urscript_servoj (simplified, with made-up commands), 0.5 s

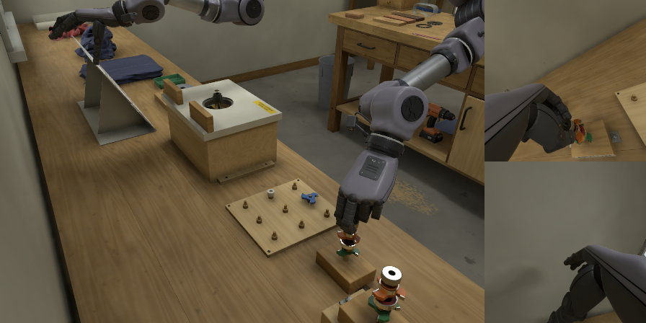R joints 19 -10 93 138 46 -136, 680 -174 1189, 58 -12 -80, 67 -50 56, 96, tips 15 -12 123, 26 105 124, 5 106 125, -16 106 122, -40 102 103. L joints -24 39 94 15 -37 38, 351 525 976, -1 0 -100, -94 -35 1, 18, tips 15 -30 124, 22 -63 125, 5 -63 125, -12 -41 57, -27 -38 53. Torso joints 716. Base. Camera 795 921 1463, -40 -75 -53, -87 49 -3
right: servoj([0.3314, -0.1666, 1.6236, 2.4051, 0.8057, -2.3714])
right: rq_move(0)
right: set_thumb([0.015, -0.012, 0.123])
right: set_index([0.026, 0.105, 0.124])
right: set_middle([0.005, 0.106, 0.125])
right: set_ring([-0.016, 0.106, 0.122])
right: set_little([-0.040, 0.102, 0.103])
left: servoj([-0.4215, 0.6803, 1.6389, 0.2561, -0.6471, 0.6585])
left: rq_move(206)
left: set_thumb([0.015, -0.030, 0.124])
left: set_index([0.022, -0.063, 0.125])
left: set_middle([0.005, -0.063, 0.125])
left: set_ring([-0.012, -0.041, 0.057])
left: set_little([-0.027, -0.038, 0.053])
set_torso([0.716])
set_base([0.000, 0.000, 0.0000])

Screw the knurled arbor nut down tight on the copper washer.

right: servoj([0.3319, -0.1681, 1.6231, 2.4025, 0.8053, -2.3703])
left: servoj([-0.3516, 0.8992, 1.5297, 1.3423, -0.6480, -0.7116])
left: rq_move(246)
left: set_thumb([0.016, -0.045, 0.120])
left: set_index([0.022, -0.057, 0.123])
left: set_middle([0.005, -0.057, 0.123])
left: set_ring([-0.012, -0.043, 0.056])
left: set_little([-0.027, -0.040, 0.051])
